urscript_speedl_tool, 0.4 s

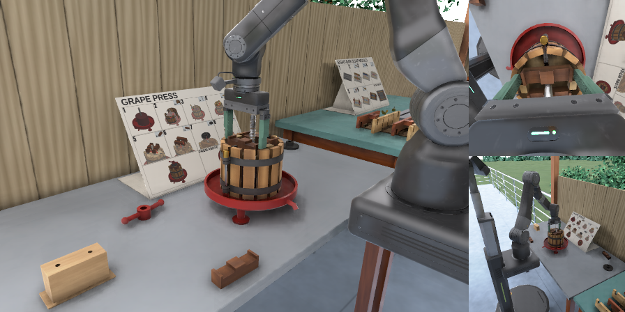R 31 247 822, 0 100 0, -71 0 71, 106. Base. Camera 440, 1 34 94, 100 -2 0

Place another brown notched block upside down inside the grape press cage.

speedl(in_tool([0.008, -0.005, -0.100, 0.00, -0.02, -0.20]), a=5)
rq_move(9)
set_base([0.000, 0.000, 0.000])
